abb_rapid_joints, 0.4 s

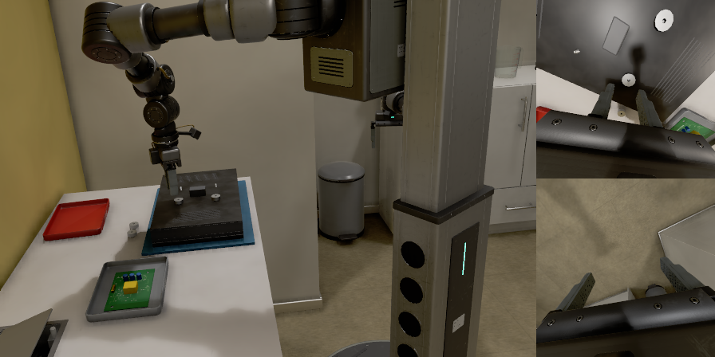R joints 11 10 27 86 20 -101 0, 425 -502 25, 0 0 -100, 74 68 0, 110. L joints 87 43 -124 99 -54 -8 -144, 477 346 110, 0 0 -100, -95 32 0, 38. Torso joints 831. Base. Camera -717 955 645, 73 -57 -37, -63 -77 -6
T_ROB_R: MoveAbsJ [10.8,9.6,26.8,86.3,19.5,-100.9,0.2], vmax, fine, tool0;
T_ROB_R: g_MoveTo 110.0;
T_ROB_L: MoveAbsJ [87.0,42.6,-124.3,99.0,-54.2,-7.6,-144.1], vmax, fine, tool0;
T_ROB_L: g_MoveTo 38.0;
Set_torso [831.3];
Set_base [0.0,0.0,0.0];

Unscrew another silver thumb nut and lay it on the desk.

T_ROB_L: MoveAbsJ [87.5,41.8,-125.5,101.0,-53.5,-8.6,-153.2], vmax, fine, tool0;
